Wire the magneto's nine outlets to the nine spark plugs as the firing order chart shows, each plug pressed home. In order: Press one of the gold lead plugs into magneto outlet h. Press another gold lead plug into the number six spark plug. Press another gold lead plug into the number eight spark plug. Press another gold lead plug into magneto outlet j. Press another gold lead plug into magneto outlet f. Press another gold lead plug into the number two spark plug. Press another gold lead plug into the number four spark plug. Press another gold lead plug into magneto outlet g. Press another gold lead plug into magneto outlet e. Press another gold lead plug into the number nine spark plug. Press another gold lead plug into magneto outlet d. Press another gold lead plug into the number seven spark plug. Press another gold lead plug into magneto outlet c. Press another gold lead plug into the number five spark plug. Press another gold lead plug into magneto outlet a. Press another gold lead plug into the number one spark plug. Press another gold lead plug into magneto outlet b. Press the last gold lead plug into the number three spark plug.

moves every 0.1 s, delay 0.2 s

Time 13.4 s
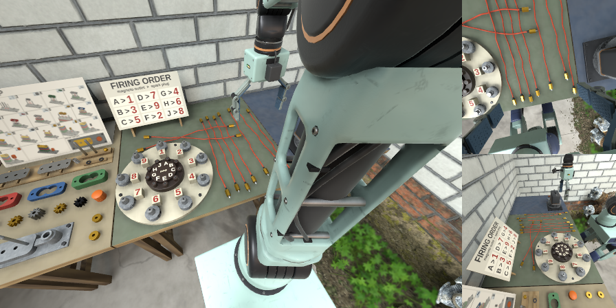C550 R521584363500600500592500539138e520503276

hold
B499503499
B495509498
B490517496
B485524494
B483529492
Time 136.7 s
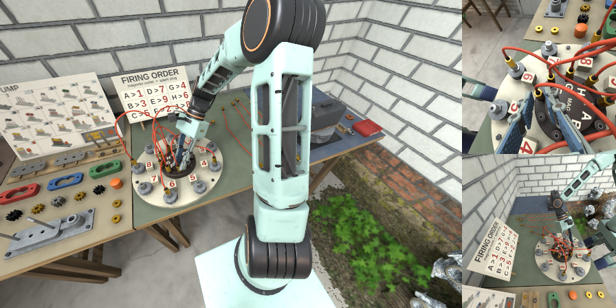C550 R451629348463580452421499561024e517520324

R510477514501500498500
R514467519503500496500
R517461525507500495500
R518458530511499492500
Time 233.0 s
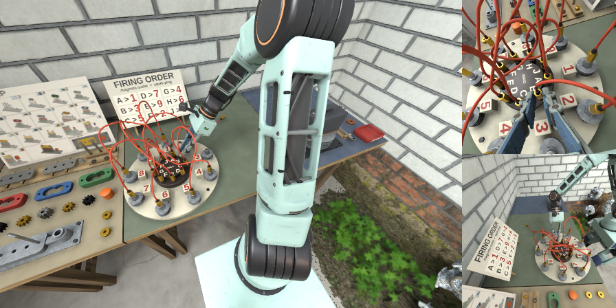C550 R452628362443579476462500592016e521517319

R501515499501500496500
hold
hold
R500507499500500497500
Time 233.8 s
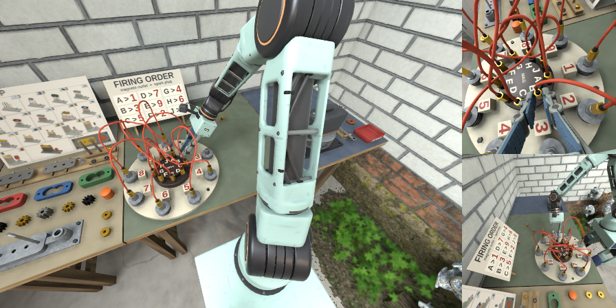C550 R452628362443579476462500592016e521516318

R500499499500500500510
R500499499500500500508
hold
hold
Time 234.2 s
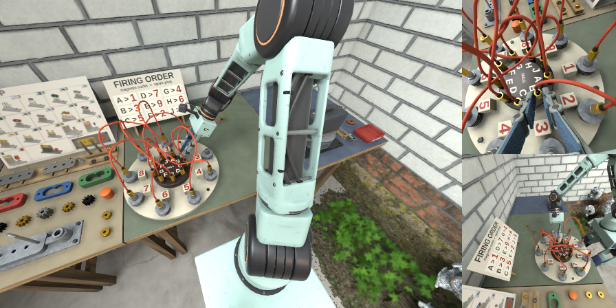C550 R452628362444579476462500592024e521516318

R504496502
R509489505
R516481509501499497500
R522476513503498493500
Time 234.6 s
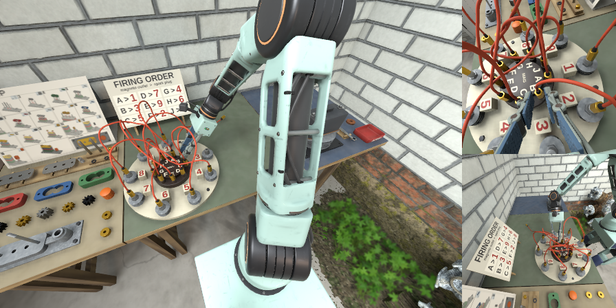C550 R454626363444579476462500592024e521516317

R522480520505497487500
R519489529508496481500
R515498537511495477500
R514501541512494476500
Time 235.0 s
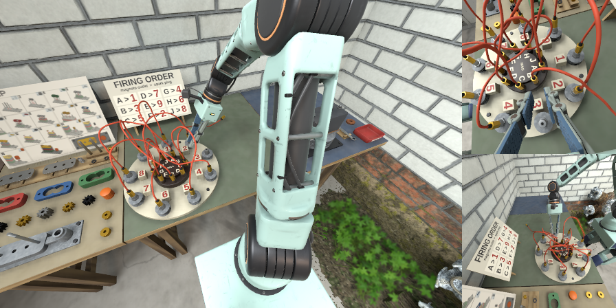C550 R462618370456588480459500591024e520513313

R512503542512495476500
R511505543513495476500
R509507543514495477500
R508508543514495477500
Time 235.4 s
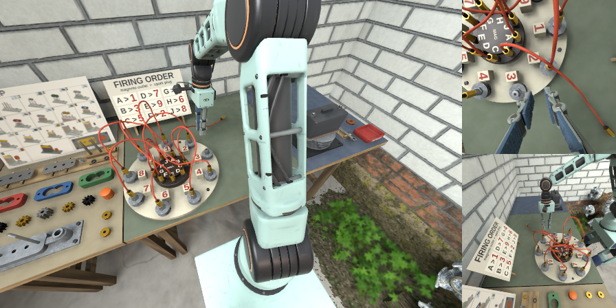C550 R469619389495600496451501587024e508518318

R507509543515495477500
R506510543515494478500
R505511542515494479540
R504512539514495480540
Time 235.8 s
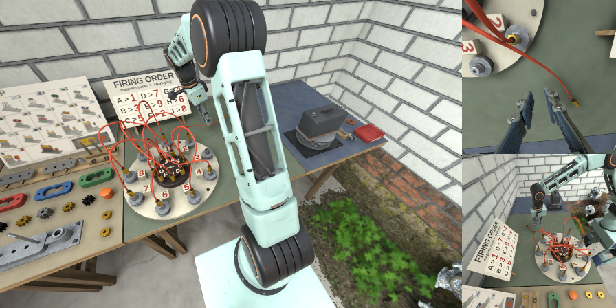C550 R472622408528594517445501584024e494526325

R502511535513496482540
R502511531512496485540
R503512526511496488500
R504514521508497490500
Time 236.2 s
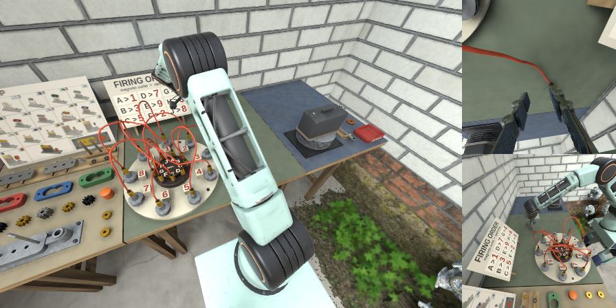C550 R474626424550579536441501580055e481537329

R504515515506498493500
R503515510
R503510504501499498500
R501505501
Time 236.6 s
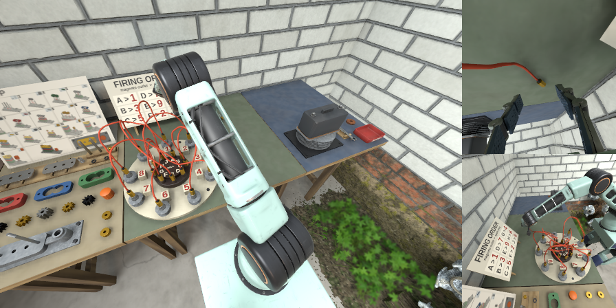C550 R476632431556570544439500579070e476544332

hold
hold
hold
R503501500501494501462
R506502500501487501500
